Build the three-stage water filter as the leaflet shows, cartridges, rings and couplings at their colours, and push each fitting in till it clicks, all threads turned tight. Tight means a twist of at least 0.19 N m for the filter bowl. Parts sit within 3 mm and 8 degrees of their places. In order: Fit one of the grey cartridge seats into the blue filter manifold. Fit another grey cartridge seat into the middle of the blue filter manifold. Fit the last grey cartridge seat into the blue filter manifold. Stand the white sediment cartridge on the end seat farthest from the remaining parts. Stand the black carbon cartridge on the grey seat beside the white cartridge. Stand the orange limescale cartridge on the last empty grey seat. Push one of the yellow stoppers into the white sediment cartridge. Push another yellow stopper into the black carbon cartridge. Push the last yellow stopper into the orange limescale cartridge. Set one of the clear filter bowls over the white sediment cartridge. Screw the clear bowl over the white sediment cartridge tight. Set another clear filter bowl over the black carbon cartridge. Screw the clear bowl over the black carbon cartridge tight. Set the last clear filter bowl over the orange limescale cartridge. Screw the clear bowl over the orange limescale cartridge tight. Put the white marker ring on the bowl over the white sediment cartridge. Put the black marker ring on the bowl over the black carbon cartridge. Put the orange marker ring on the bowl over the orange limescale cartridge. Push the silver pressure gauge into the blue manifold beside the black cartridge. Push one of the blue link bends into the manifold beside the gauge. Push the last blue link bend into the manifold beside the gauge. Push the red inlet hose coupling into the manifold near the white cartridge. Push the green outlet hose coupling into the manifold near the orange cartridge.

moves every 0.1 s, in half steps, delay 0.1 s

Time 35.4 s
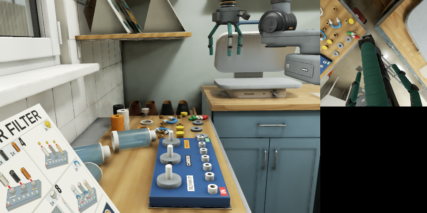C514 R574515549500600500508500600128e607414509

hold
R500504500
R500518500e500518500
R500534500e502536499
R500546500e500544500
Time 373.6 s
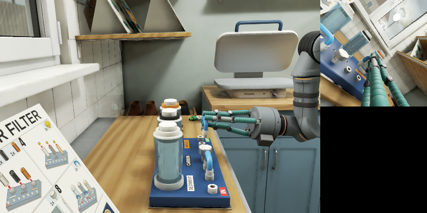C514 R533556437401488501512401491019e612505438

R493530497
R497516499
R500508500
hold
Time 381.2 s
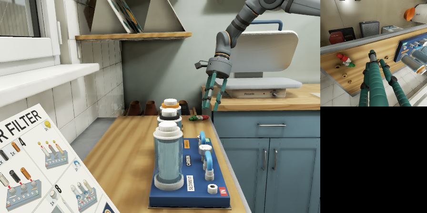C514 R550566520477594473563493423041e604462512

R511522587551458483500
R508526566538468486500
R503526540524480493500
R502526515510492496500
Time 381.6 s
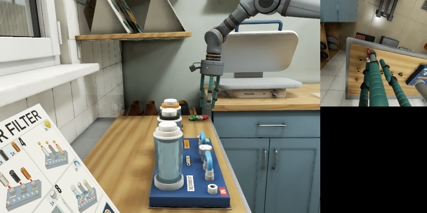C514 R551570536491600499581507442041e601466511

R503520501503498498500
R501512497
R501506497
hold
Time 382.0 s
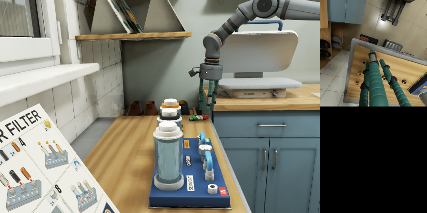C514 R552574538493600504583508445041e600469510

hold
hold
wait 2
R497522499500500500496
R494542499
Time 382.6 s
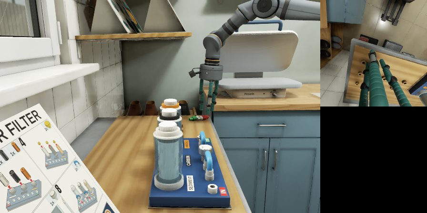C514 R552574538493600504583508445041e599470510

R493548500498500501500
R494538501499502503500
R498520501
R500506500
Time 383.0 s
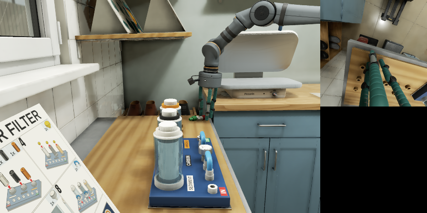C514 R550583538492600503583508444037e598476511

hold
R500502500500498500478
hold
hold
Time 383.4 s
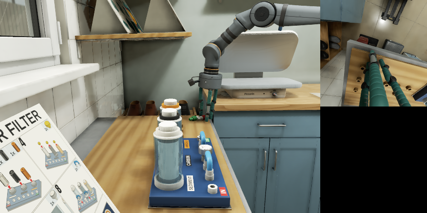C514 R551583538492600503583508445035e598477511

hold
hold
hold
hold
